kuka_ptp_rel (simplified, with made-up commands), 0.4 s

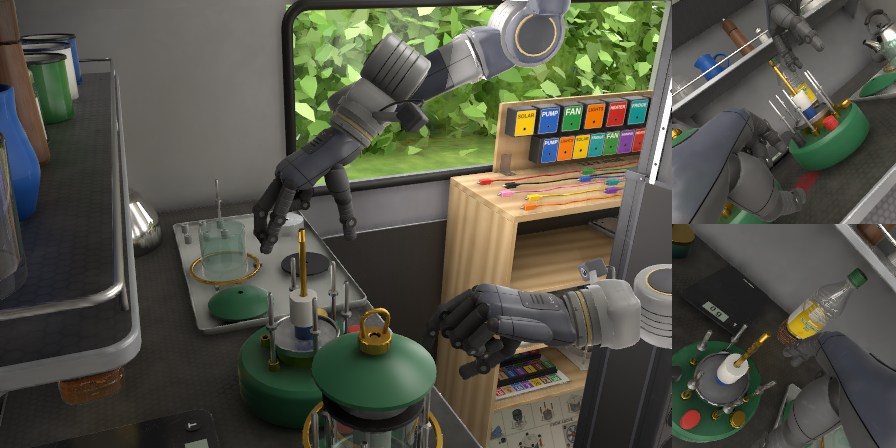R joints 27 65 -71 99 29 -94 62, 548 -93 187, 6 0 -100, 99 -12 6, 96, tips 15 -11 123, 23 105 125, 6 100 126, -10 40 66, -22 39 59. L joints 85 49 -127 111 -40 -9 80, 459 88 88, 52 -37 -77, -63 44 -64, 29, tips 15 -16 124, 15 -77 125, 6 -44 74, -10 -40 66, -21 -39 59. Torso joints 644. Base. Camera 858 524 503, -45 -80 -40, -87 50 0

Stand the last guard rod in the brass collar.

R: PTP_REL {A1 1.10, A2 0.27, A3 0.56, A4 0.71, A5 0.68, A6 -0.31, A7 -0.86}
R: SET_thumb({thumb_x 0.0, thumb_y 4.2, thumb_z 0.0})
R: SET_index({index_x 0.0, index_y -3.7, index_z 0.4})
R: SET_middle({middle_x -0.2, middle_y -3.8, middle_z -0.2})
L: GRIP(28.8)
